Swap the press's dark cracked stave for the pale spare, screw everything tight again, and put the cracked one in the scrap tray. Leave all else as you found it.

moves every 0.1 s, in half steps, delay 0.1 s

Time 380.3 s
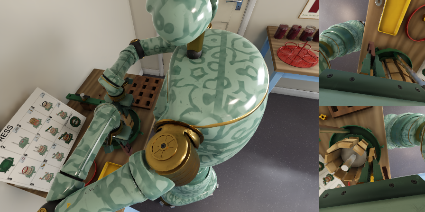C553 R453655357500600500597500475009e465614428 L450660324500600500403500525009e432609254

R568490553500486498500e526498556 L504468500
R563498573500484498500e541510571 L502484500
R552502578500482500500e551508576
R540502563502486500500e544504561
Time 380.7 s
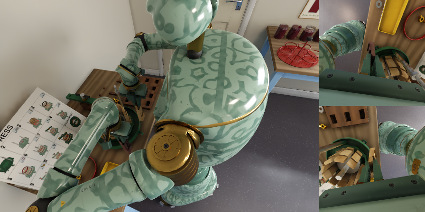C553 R466654371499600499599501486009e473615442 L450656324500600500403500525009e431605254

R525502542502490498500
R513500521
R504500506500498500500
hold
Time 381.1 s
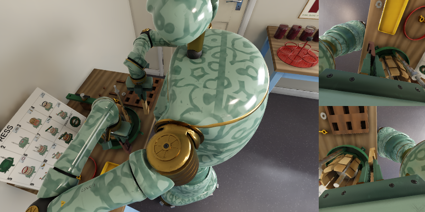C553 R470654377500600500600500491009e478615447 L450656324500600500403500525009e431605254

hold
L500498500
B498498498
B493494493
B488489488
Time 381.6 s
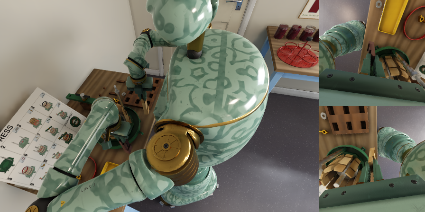C553 R470654377500600500600500491009e480615449 L450656324500600500403500526009e432605256

B484485484
L504498502500500502500 B480482480
B475478476
B471475472
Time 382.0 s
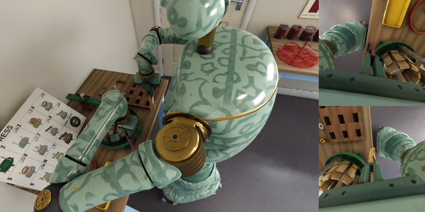C553 R482654385500600500599500485009e497615457 L459656334500600500405500531009e438605267

B468472469
B466470466
B463468463
B461467462
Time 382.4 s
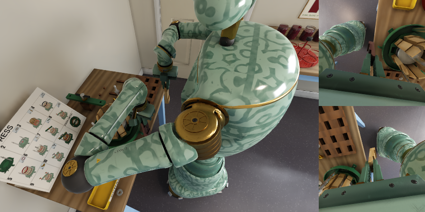C553 R504654398500600500597500476009e528615468 L477656349500600500408499540009e449605285

B460465461
B460465461
B460465460
B461466461
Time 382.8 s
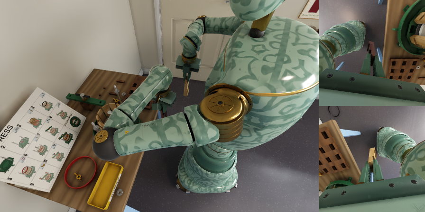C553 R533654410500600500593500464009e564615477 L500656365499600500414499551009e464605305

B461467462
B463468464
B466470467
B469473470
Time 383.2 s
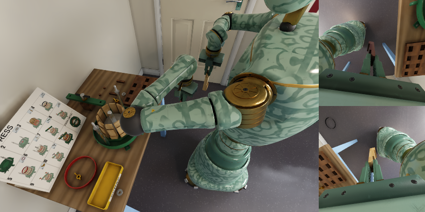C553 R561654418500600500589500454009e599615481 L523656377499600501420499560009e481605322

B472476473
B476479476
B481482480
B485486485
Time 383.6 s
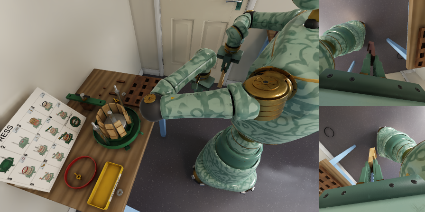C553 R581654422500600500585500447009e622615482 L540656384499600501425499566009e492605331

B489490490
B494495494
hold
hold
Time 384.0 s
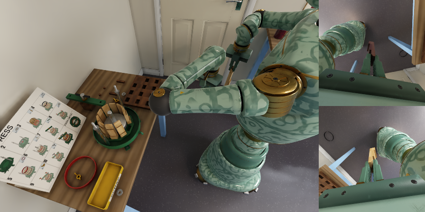C553 R589654423500600500583500445009e629615482 L546656386499600501427499568009e496605334

hold
hold
hold
R505512508500498500500 L500496506504498496500
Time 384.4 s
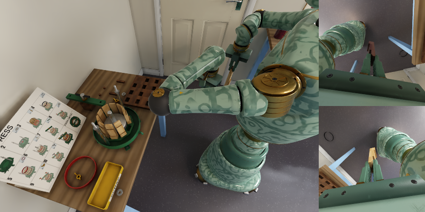C553 R588654423500600500583500445009e629615482 L546656386500600501427499568009e496605334

R509530521500494500500 L497492516507496492500
R515552537500488500500 L498488528511494489500
R522572554500484500500 L497482538517492487500
R526584562502482500500e606576476 L497480544521490484500
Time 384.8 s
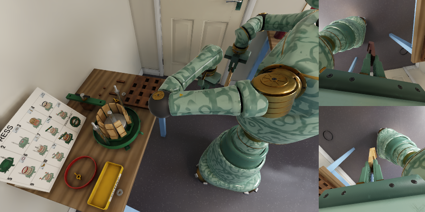C553 R590663429500600499587500450009e642625481 L545654391506600507425500566009e496607331

R527588564502482502500e607572466 L495478546523490482500
R526592562502482502500e599556463 L495478546523490482500
R524594558502480500500e583542462 L493478546523490482500
R521602548502480500500 L493476548523490484500
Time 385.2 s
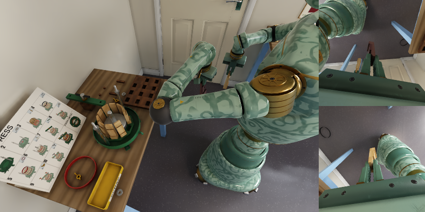C553 R596683443500600499593500462009e663638473 L544649401518595525420500560009e497611326

R516610533502480502500 L493476546523490484500
R511616521502480502500 L493476544523490486500
R507620513502482502500 L493478542521490485500
R507622509502482502500 L496484530517492489500
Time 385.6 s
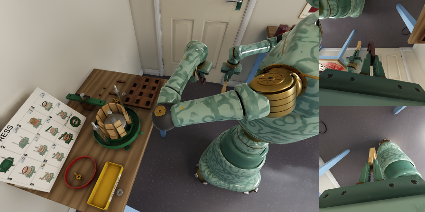C553 R600708450501600500597499477009e670645465 L542644411526587542416500554009e498615324

R505622508500480502500 L497490520513496493500
R506620506500480502500 L497494510
R506616504500482502500
R506610498500482502500
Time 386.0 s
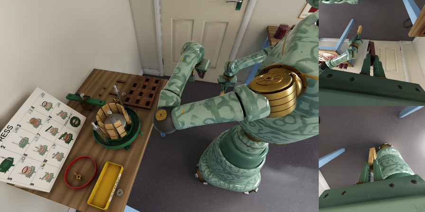C553 R601734451500600500600499491009e667652458 L541642415529582549414500551009e499617324

R504606496502480502500
R502602494502480502500
R503598492500482502500
R503594492500482502500
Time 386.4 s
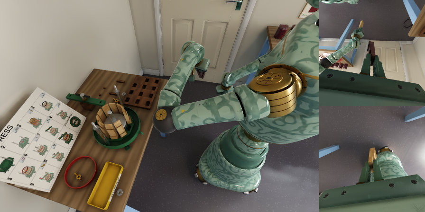C553 R603758451500600500600500505009e658657451 L541642415529583548414500551009e499617324

R500586494502484500500
R500566496502488500500
R500542498500492502500
R500520498500496502500
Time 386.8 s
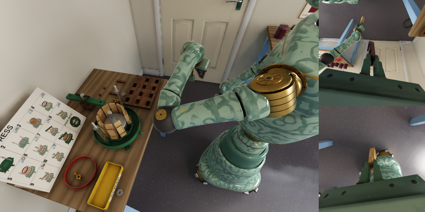C553 R604775449500600500599500516009e646661442 L541642415529583548414500551009e499617324

hold
R500498500
hold
L500502498
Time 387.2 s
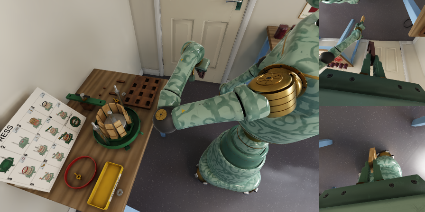C553 R604776449499600500599501517009e645661442 L541642415529583548414500551009e499617324

L499516490498498502500
L495534480494498504500
L491560465490500505500
L485582453485500509500
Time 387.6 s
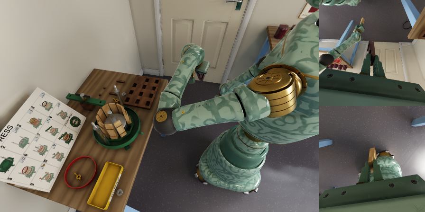C553 R604776449499600500599501517009e645661442 L540648412527585546414500551009e500619320

L482598445483498511500
L480604440483498511500e519530457
L480604440481498511500e521530461
L482604443481498511500
